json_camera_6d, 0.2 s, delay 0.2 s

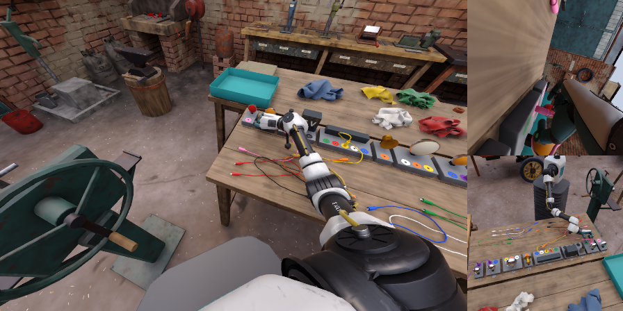R 163 -187 856, -5 -39 92, -100 3 -5, 26, tips 16 19 107, 16 76 107, 6 44 72, -10 41 65, -22 40 58. Base. Camera 1391, 3 -63 -78
{"arm": {"position": [0.163, -0.187, 0.856], "rotation": [0.005, 0.919, 0.394, -0.999, 0.025, -0.047], "gripper": 0.026, "thumb": [0.016, 0.019, 0.107], "index": [0.016, 0.076, 0.107], "middle": [0.006, 0.044, 0.072], "ring": [-0.010, 0.041, 0.065], "little": [-0.022, 0.040, 0.058]}, "base": [0.000, 0.000, 0.000]}

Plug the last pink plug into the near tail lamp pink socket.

{"arm": {"position": [0.166, -0.171, 0.802], "rotation": [-0.010, 0.921, 0.390, -0.999, 0.010, -0.050], "gripper": 0.028, "thumb": [0.016, 0.016, 0.107], "index": [0.016, 0.076, 0.107], "middle": [0.006, 0.044, 0.074], "ring": [-0.010, 0.040, 0.065], "little": [-0.021, 0.039, 0.060]}, "base": [0.000, 0.000, 0.000]}
